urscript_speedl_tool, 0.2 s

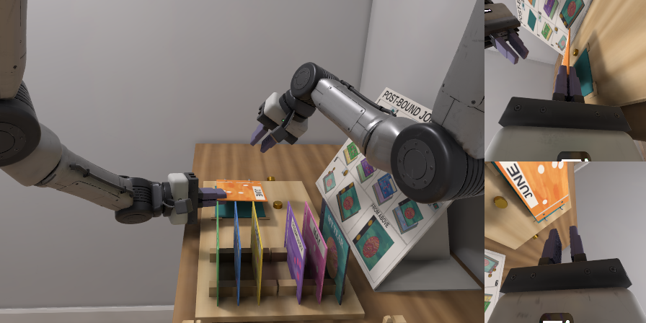R 49 284 822, -56 77 30, -82 -58 -5, 18. L -37 384 744, 95 7 31, -2 99 -16, 2. Base. Camera 452, 1 38 93, 100 -3 0

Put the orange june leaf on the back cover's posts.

speedl(in_tool([0.072, -0.011, -0.046, 0.17, 0.01, -0.06]), a=5) # right
rq_move(207) # right
speedl(in_tool([-0.071, -0.019, 0.021, -0.02, -0.07, -0.02]), a=5) # left
rq_move(254) # left
set_base([0.000, 0.000, 0.00])
